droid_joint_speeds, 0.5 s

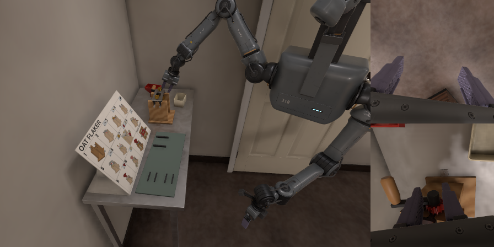R joints 9 144 -74 113 -10 11 66, 178 -745 991, 20 -35 -92, -47 79 -40, 34. L joints 14 -9 -25 76 -24 -90 122, 460 -9 655, 2 -4 -100, -95 30 -3, 94. Torso joints 354. Base. Camera 1033 -8 1623, -64 -44 -63, -57 82 0

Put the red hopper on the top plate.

[0.17, 0.07, 0.03, 0.05, -0.18, 0.04, -0.07, 0.64, 0.00, 0.00, 0.00, 0.00, 0.00, 0.00, 0.00, 0.00, 0.000, 0.000, 0.000, 0.000]
